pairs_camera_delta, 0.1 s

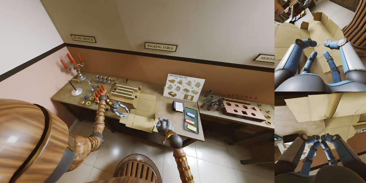R 222 283 858, -6 -11 99, -50 -85 -13, 10, tips 0 -15 179, 15 0 179, 0 15 179, -15 0 179. L -120 233 972, 82 56 13, -22 52 -83, 41, tips 0 30 179, 30 0 179, 0 -30 179, -30 0 179. Base. Camera 1755, 0 -66 -75

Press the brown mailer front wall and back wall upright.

R: grip=-1 thumb thumb_x=+0 thumb_y=+0 thumb_z=+1 index index_x=+0 index_y=+0 index_z=+0 middle middle_x=+0 middle_y=+0 middle_z=+0 ring ring_x=+0 ring_y=+0 ring_z=+0 | L: position x=+0 y=+0 z=+0 grip=+32 thumb thumb_x=+0 thumb_y=+24 thumb_z=+4 index index_x=+5 index_y=+0 index_z=+0 middle middle_x=+0 middle_y=-14 middle_z=+3 ring ring_x=+8 ring_y=+0 ring_z=+0 | base forward=+0 left=+0 turn_left=+0.0
